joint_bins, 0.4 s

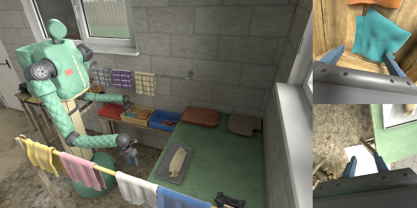R joints 18 7 0 93 7 -97 -90, 808 -311 937, 24 0 -97, 97 0 24, 47. L joints -30 0 36 101 11 -72 -34, 209 587 657, 0 14 -99, 1 -99 -14, 110. Torso joints 944. Base. Camera 1359 -1054 1974, -36 77 -53, 92 39 -6

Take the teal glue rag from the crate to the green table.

128 128 128 128 128 128 128 108 129 130 129 126 134 126 126 162 128 128 128 128
